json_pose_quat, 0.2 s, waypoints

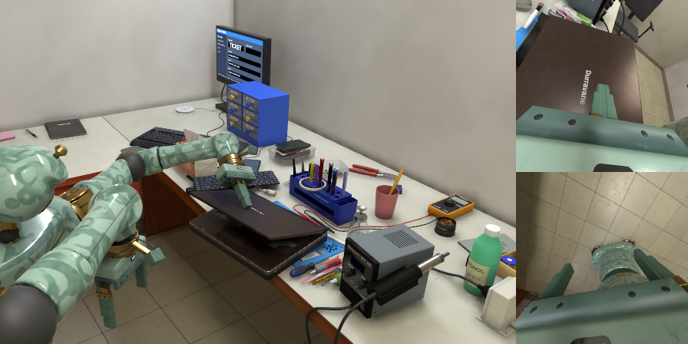R 408 51 138, 0 0 -100, 0 -100 0, 110. L 506 536 112, 55 -64 -54, -53 -77 36, 0. Camera 838 -582 766, -23 87 -43, 96 27 2
{"right": {"position": [0.408, 0.051, 0.138], "rotation": [0.000, -1.000, 0.000, 0.001], "gripper": 0.110}, "left": {"position": [0.506, 0.536, 0.112], "rotation": [0.288, 0.859, -0.183, 0.381], "gripper": 0.000}}

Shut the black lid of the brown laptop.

{"left": {"position": [0.503, 0.527, 0.083], "rotation": [0.238, 0.868, -0.208, 0.382]}}
